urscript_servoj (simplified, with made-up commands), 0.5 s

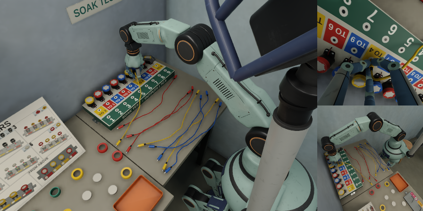R joints 5 43 57 1 68 -97, 622 -56 62, 1 0 -100, -2 100 0, 4, tips 0 -7 145, 11 5 145, -10 4 145. Torso joints 169. Base. Camera -1 489 781, 43 -49 -76, -77 -64 -3
servoj([0.0884, 0.7515, 1.0002, 0.0181, 1.1900, -1.6857])
rq_move(248)
set_thumb([0.000, -0.007, 0.145])
set_index([0.011, 0.005, 0.145])
set_middle([-0.010, 0.004, 0.145])
set_torso([0.169])
set_base([0.000, 0.000, 0.0000])

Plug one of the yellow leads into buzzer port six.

servoj([0.0874, 0.7635, 1.0069, 0.0157, 1.1726, -1.6848])
rq_move(207)
set_thumb([0.000, 0.016, 0.128])
set_index([-0.021, -0.012, 0.119])
set_middle([0.021, -0.012, 0.119])
set_base([0.000, 0.000, -0.0001])
